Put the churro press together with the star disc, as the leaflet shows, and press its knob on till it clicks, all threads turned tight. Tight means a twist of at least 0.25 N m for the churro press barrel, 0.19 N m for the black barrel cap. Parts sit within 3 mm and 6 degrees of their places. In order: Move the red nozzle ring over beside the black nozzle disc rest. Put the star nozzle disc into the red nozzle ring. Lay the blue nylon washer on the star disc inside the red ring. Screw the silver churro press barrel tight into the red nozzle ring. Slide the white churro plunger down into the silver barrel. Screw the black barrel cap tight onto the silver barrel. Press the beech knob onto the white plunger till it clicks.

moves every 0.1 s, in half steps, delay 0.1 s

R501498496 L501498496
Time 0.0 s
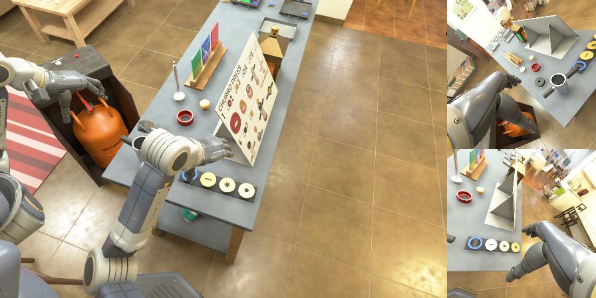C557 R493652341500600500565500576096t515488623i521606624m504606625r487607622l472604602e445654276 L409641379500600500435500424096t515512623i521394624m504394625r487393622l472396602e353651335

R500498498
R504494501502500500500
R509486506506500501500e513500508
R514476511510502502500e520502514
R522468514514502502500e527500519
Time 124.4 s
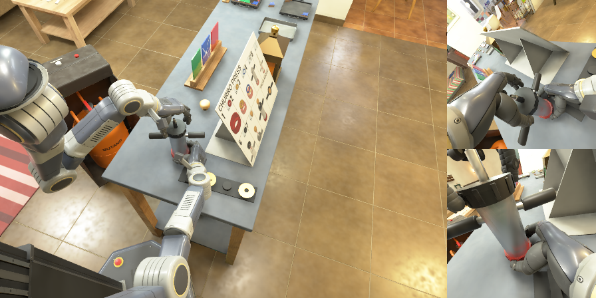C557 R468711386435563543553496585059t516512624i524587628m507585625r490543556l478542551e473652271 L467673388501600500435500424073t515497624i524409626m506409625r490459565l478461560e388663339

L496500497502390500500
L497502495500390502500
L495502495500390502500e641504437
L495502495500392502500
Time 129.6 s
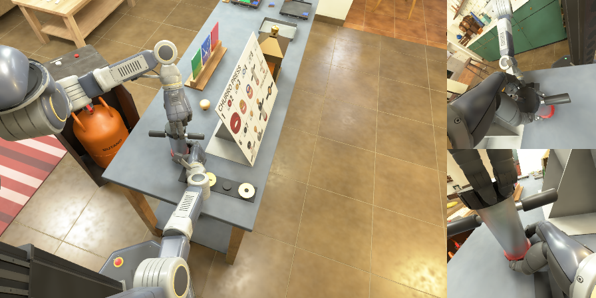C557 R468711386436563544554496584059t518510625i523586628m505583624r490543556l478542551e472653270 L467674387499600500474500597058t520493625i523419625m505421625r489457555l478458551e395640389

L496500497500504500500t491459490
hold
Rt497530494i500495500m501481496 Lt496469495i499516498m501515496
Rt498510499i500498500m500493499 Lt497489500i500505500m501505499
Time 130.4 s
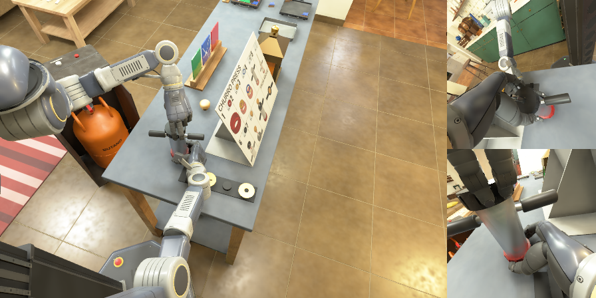C557 R468711386435563544553496584065t518507625i524589628m505586624r490543556l478542551e473652270 L467674387499600500474500596064t520496624i524416625m504418625r489457555l478458551e395640389

Rt498484499i500511499m500512501r500498504l500499504 Lt498504500i500492500m501490500r500502504l501502502
Rt498487499i500512497m501510501r500499504l500499503 L498498498500498500500t497501500i500494500m502490500r500501504l500501503
R501496496t498492499i500512497r500498507l501498506 Lt496500500i500497500m502494500r500502507l501502506
R508494491t498500500i500507498l500500503 L500490498t497498500m501499500l501501503
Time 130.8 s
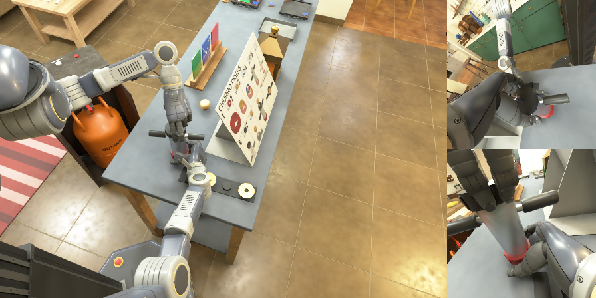C557 R468711386435563543553496585089t517494624i523600626m506597625r490541560l478540554e473652270 L466674387499600500472500596075t517499624i524409625m506408625r490459560l478460554e394640389

R519490485i500502499r500500503l500500503 L501480496r500500504l501502503
R533484475i500498500r500500502l500500502 L499470496500502500500m500501500r500500502l501501503
R542478469t500501500i500495500r500500502 L498462498m500501500r500500502l500500502
R547476463i500496500e532502465 L501462504500490500500r500500502
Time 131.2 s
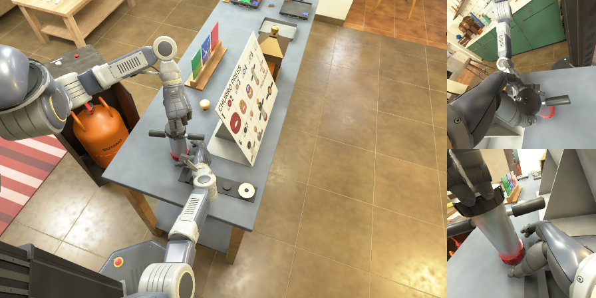C557 R473708382435563543553496585089t515495624i523601625m506597625r490541564l478540558e475653267 L467669387499600500473500596073t516497624i524409625m506409625r490459564l479462558e395639390

R551474462r500500502l501500501 L506468515500474500500r500500502l500499501
R553474462 L512488537500452500500l501500501
R551474464 L520510560502438500500
R544474467l500499501 L527530578502430498500
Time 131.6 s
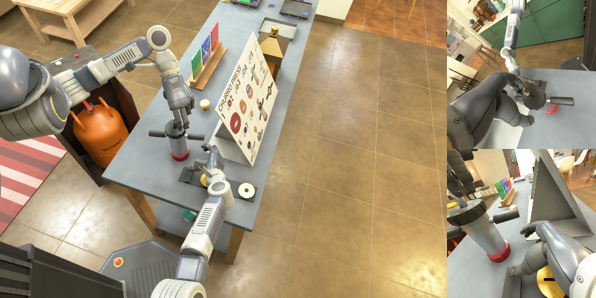C557 R486702374435563543553496585086t515496624i523597625m506597625r490541566l479540559e483654257 L470666395499600500444499583073t516497624i524409625m506409625r490459566l479461559e392638390

R539478472 L530542586502428498500
R523486482 L531550591502432500500e509520485
L531554591502434500500
L533558591502432498500
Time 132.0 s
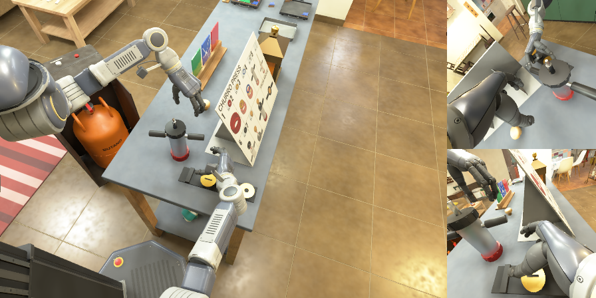C557 R492699370435563543553496585086t515496624i523597625m506597625r490540566l478539560e484653254 L477676415499600499410499543073t515497624i524409625m506409625r490459566l479461559e394641387

L532562595502428498500
L532562595502426498500
L533558591504426499500
L529550576504430501500e533512498
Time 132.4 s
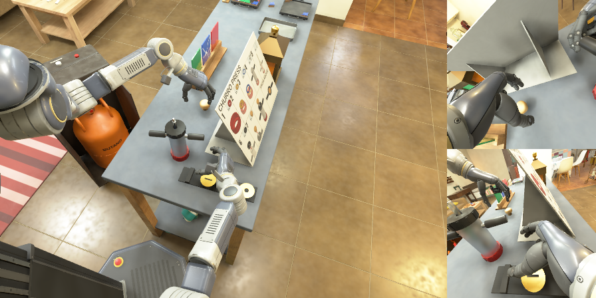C557 R492699370435563543553496585086t515496624i523597625m506597625r490540566l478539560e484653254 L483688434499600499400499496073t515497624i524409625m506409625r490459566l479461559e397643387

L522538559504436501500
L514526537504452499500e514502500
L507516517502468498500e503494505
L501508504502482500500e499496504
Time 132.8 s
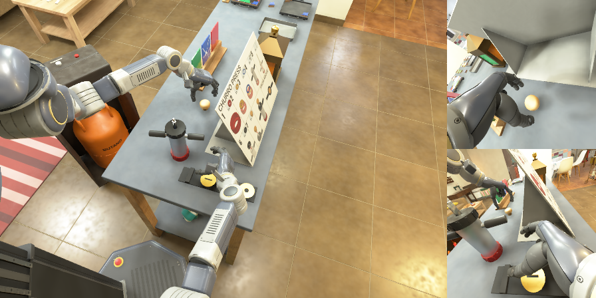C557 R492699370435563543553496585086t515496624i523597625m506597625r490540566l478539560e484653254 L488696446500600500411500454073t515497624i524409625m506409625r490459566l479461559e402644387

hold
hold
hold
L501512496500500498500t500496500i500504500m500504500
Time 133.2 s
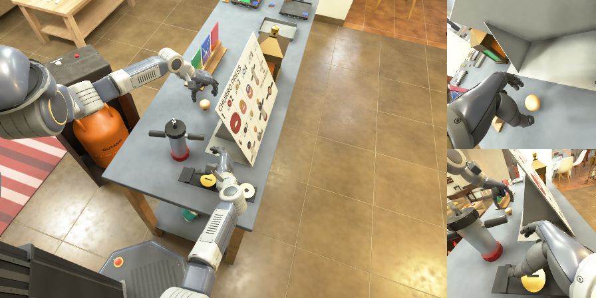C557 R492699370435563543553496585086t515496624i523597625m506597625r490540566l478539560e485654254 L488697446499600500413500451073t515497624i524409625m506409625r490459566l479461559e402644387

L503526496t500495500i500505500m500505500
L501532496i500505500m500505500
L501532496t499495500i500505500m500505500
L499528496t499496500i500505500m500505500
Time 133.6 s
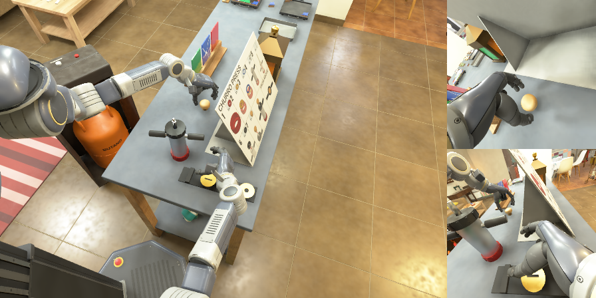C557 R492699370435563543553496585086t515496624i523597625m506597625r490540566l478539560e485654254 L488704446500600500413500451062t515492624i524415625m506415625r490459566l479461559e404645386

L498520498t500496500i500505500m500505500
L498510498t500496500i500505500m500505500
Lt500496500i500505500m500505500
Lt500496500i500505500m500505500
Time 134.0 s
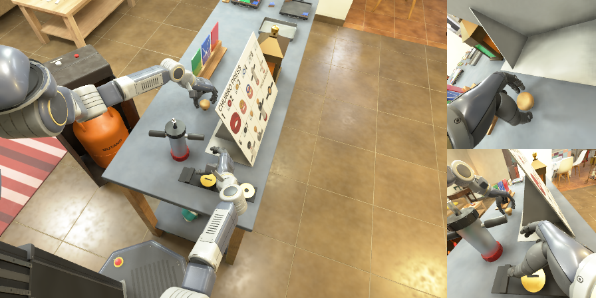C557 R492699370435563543553496585086t515496624i523597625m506597625r490540566l478539560e485654254 L488707446500600500413500451051t515487624i524421625m506421625r490459566l479461559e404646386

Lt500496500i500505500m500505500
Lt500496500i500505500m500505500
Lt500496500i500505500m500505500
Lt500496500i500505500m500505500
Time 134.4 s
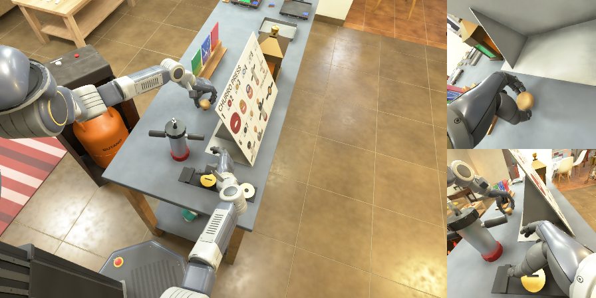C557 R492699370435563543553496585086t515496624i523597625m506597625r490540566l478539560e485654254 L488707446500600500413500451041t515483624i524427625m506428625r490459566l479461559e404646386

Lt500501500i500501500m500505500
Lt500493499i499503499m500503499
Lt502477495i498510497m500509496r500500498l500499498
Lt503464489i498516496m499514494r500500497l501500497
Li498516496m499515494
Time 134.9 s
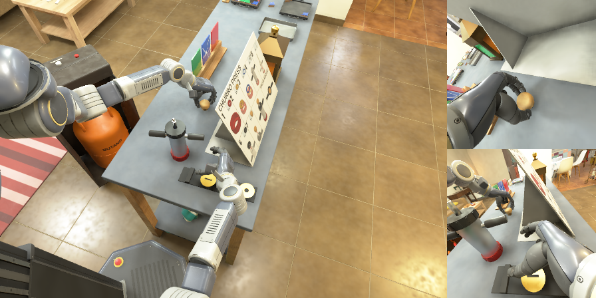C557 R492699370435563543553496585086t515496624i523597625m506597625r490540566l478539560e485654254 L488707446500600500413500451037t515481624i523429625m506430625r490459565l479461558e404646386

Lt503465489i498518495m499516494r500500497l501500497
Li498519495m500517494r500500497
Lt503465489l500500498
Lt503464488i498519495r500500497l500500498
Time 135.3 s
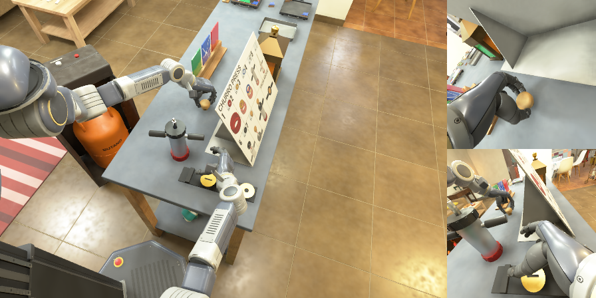C557 R492699370435563543553496585086t515496624i523597625m506597625r490540566l478539560e485654254 L488707446500600500413500451036t515480624i524430625m506430625r490459561l479461555e404646386

Lt504463487i498519494m500518493l500500498
L500496498t504462487i498520494r500499497l500499498
Lt504461486r500499497l500499498
L498496498i497520494
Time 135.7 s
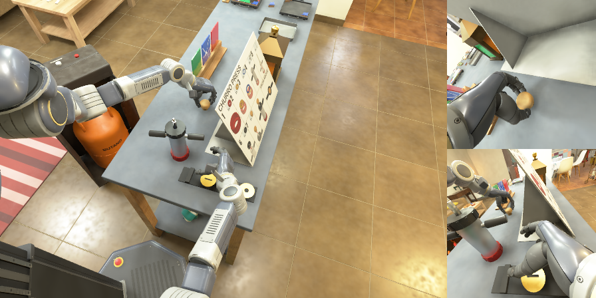C557 R492699370435563543553496585086t515496624i523597625m506597625r490540566l478539560e485654254 L488707446500600500413500451035t514481624i525430625m507430625r490459558l479460553e404646386

hold
Lt506461486r500499499l500499499
L499490496
L499474496
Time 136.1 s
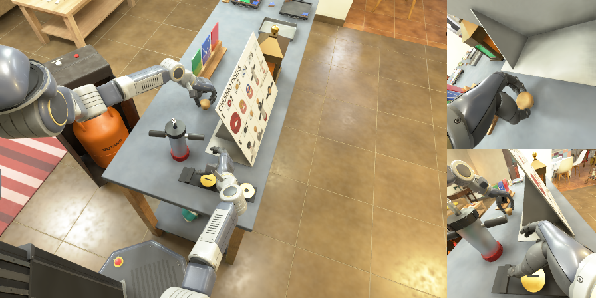C557 R492699370435563543553496585086t515496624i523597625m506597625r490540566l478539560e485654254 L488706446500600500413500451035t514480624i525430625m507430625r490458556l478459551e404646386

L496458489
L489448472
L480436452
R499498496 L473426432e460516471
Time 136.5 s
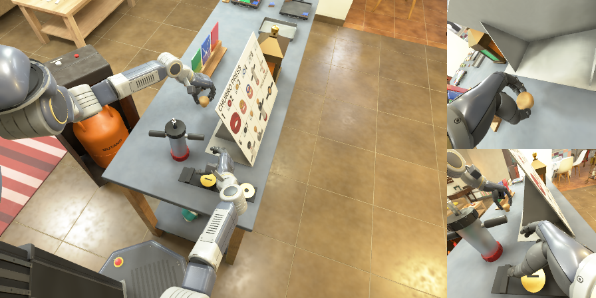C557 R492700370435563543553496585086t515496624i523597625m506597625r490540566l478539560e485654254 L486695440500600501413501451035t515480624i525430625m507430625r490458556l478459551e398646384

L469420420e461518465
L470416416e465512470
L470414416e470506476
L468414417
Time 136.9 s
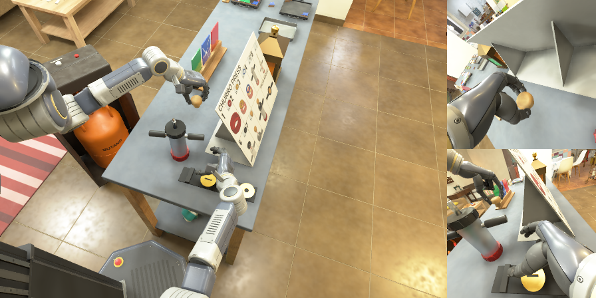C557 R492700370435563543553496585086t515496624i523597625m506597625r490540566l478539560e485654254 L481680425501600501413501451035t515480624i525430625m507430625r490458556l478459551e391649378

L468416417
L468416415
L468418415
L468420415
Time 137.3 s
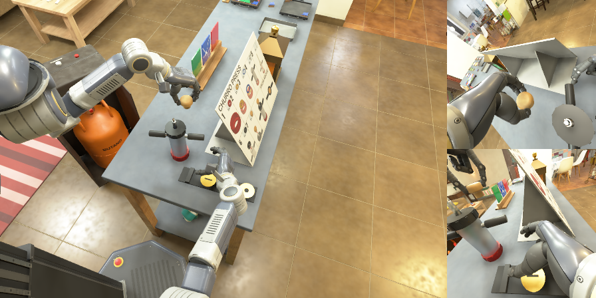C557 R492700370435563543553496585086t515496624i523597625m506597625r490540566l478539560e485653254 L473659405501600501413501451035t515480624i525430625m507430625r490458556l478459551e385648375

L471432422
L473446430e502492513
L479466444
L485486457
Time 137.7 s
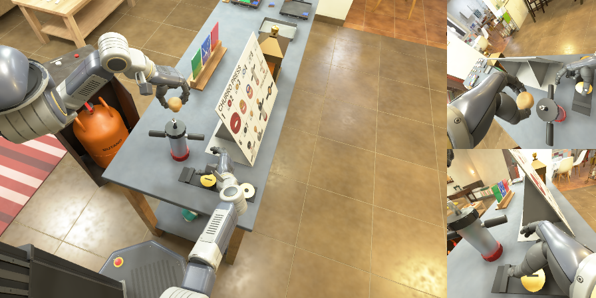C557 R492699370435563543553496585086t515496624i523597625m506597625r490540566l478539560e485653255 L468648392501600501413501451035t515480624i525430625m507430625r490458556l478459551e384647377

L491498472
hold
Lt506461486r500499499
hold
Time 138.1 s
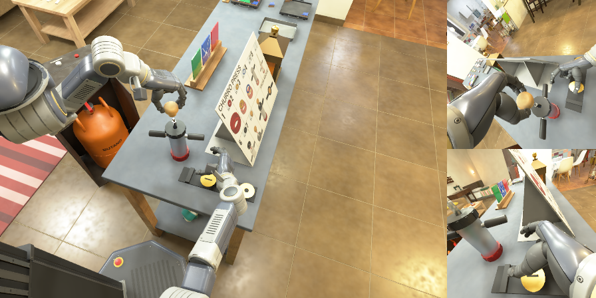C557 R492699370435563543553496585086t515496624i523597625m506597625r490540566l478539560e485653255 L466648387500600500413500451035t515480624i525430625m507430625r490458556l478459551e384647376

hold
hold
L496510497
L496522497
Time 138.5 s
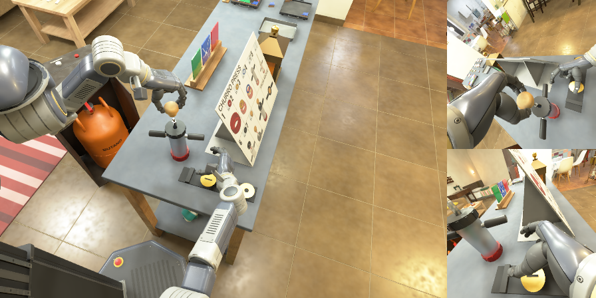C557 R492700370435563543553496585086t515496624i523597625m506597625r490540566l478539560e485653255 L466649388500600500413500451035t516481624i525430625m507431625r490457556l478459551e384648375

R498498498 L499528496
L499528496
L498526498
L498524498
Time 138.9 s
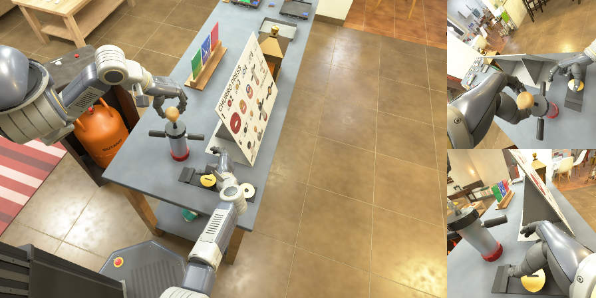C557 R492699370435563543553496585086t515496624i523597625m506597625r490540566l478539560e484653255 L466655387500600500413500451035t516481624i525430625m507431625r490457556l478459551e382651368

L498520498
L499516496
L499520496
L498524498
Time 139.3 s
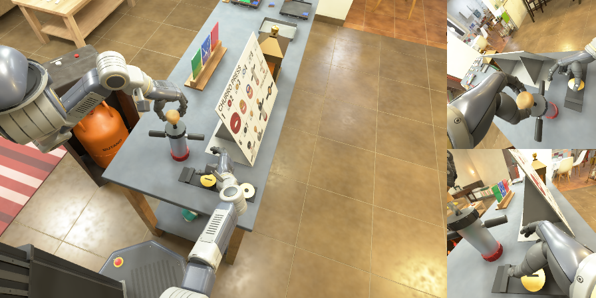C557 R492699370435563543553496585086t515496624i523597625m506597625r490540566l478539560e484653255 L466657387501600501413502451035t516480624i525430625m507431625r490457556l478459551e381653364

L500524500498502502500t503461486
hold
hold
L498522498
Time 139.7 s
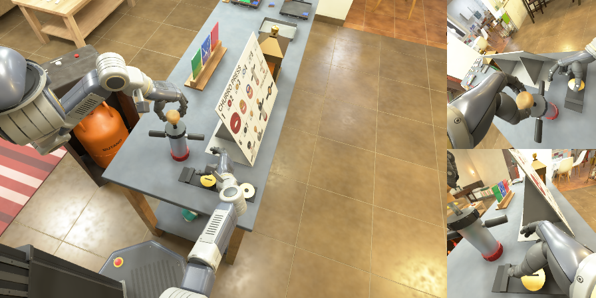C557 R492699370435563543553496585086t515496624i523597625m506597625r490540566l478539560e484653255 L466658387502600501413502451035t515480624i524430625m507431625r490457556l478459551e381653364

L498520498
L498508498
L498494500
L498480500
L496464497
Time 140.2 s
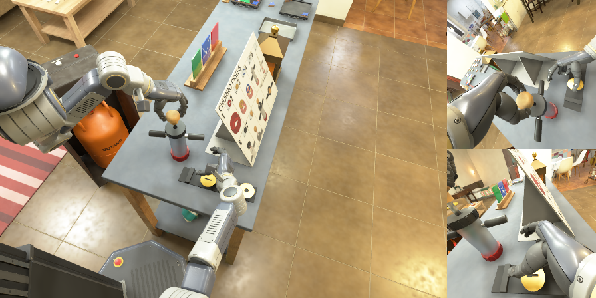C557 R492700370435563543553496585086t515496624i523597625m506597625r490540566l478539560e485653255 L466657387500600500412500452035t515480624i525430625m507430625r490457556l478459551e382653365

L497460495e514484537
L497470495
L499482496
hold
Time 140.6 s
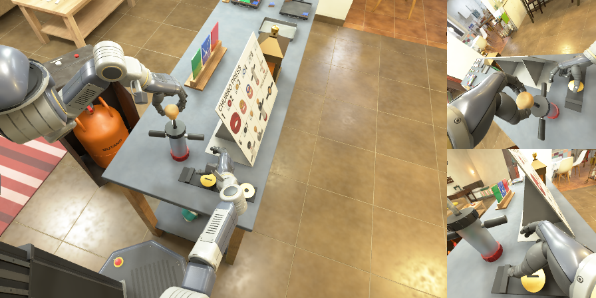C557 R492699370435563543553496585086t515496624i523597625m506597625r490540566l478539560e485653254 L466650388501600500412501452035t514480624i525430625m507430625r490457556l478459551e384649373

hold
hold
hold
hold
L497500495
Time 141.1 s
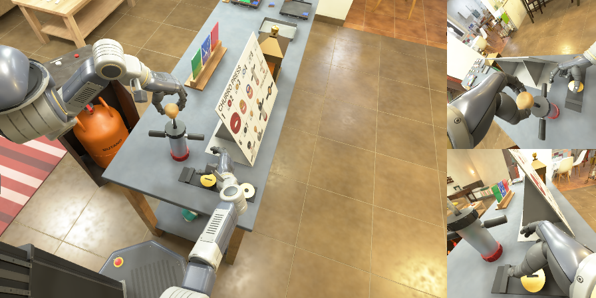C557 R492699370435563543553496585086t515496624i523597625m506597625r490540566l478539560e485653255 L466650388501600500412501452035t514480624i525430625m507430625r490457556l478459551e384649373

hold
hold
hold
L498510498
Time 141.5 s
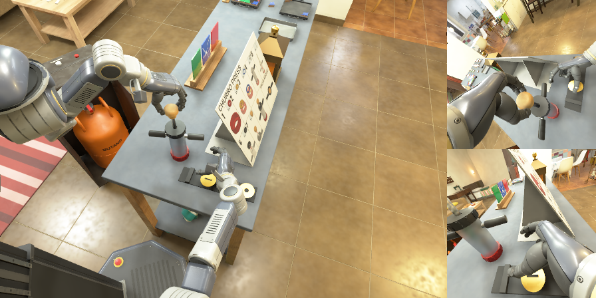C557 R492699370435563543553496585086t515496624i523597625m506597625r490540566l478539560e485653255 L466650387501600500412501452035t514480624i525430625m507430625r490457556l478459551e384650372

L498522498
L499526496
L499524496
L498520498
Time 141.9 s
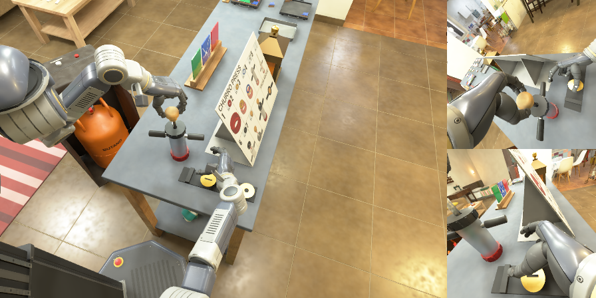C557 R492699370435563543553496585086t515496624i523597625m506597625r490540566l478539560e485653255 L466654387501600500412501452035t514480624i525430625m507430625r490457556l478459551e383652368

L498514498
L498508498
hold
hold
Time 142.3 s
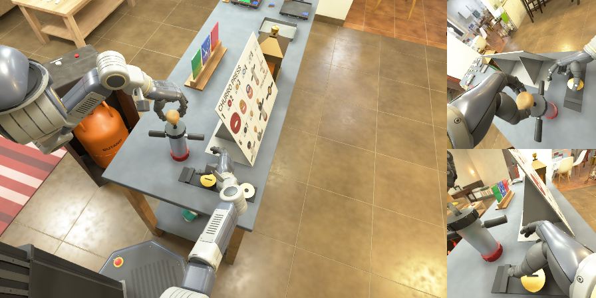C557 R492699370435563543553496585086t515496624i523597625m506597625r490540566l478539560e485653255 L466657387501600500412501452035t514480624i525430625m507430625r490457556l478459551e382653364

Lt506461486m499519492
Lt504470491i497515496m499515494
Lt501489498i499505499m500505498
L496504497500502502500t500501500i500499500m500499500
Lt500502500i501498500m500498500
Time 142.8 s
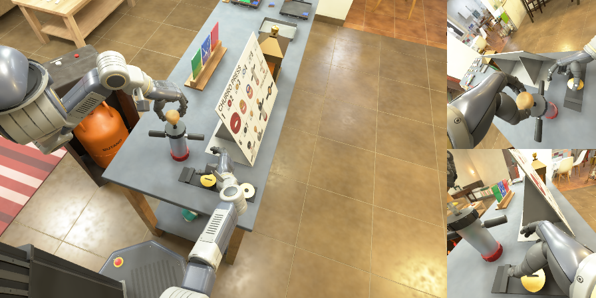C557 R492699370435563543553496585086t515496624i523597625m506597625r490540566l478539560e485653255 L466657387501600500412501452038t514482624i524429625m507430625r490457556l478459551e382653364

L498502498500502500500t500503500i500497500m500497500
L498500498500504500500t500503500i500496500m500496500
Lt500509500i499488500m500488500r500502504l500500503
L499486496t501515500i499482500m500481500l500501503
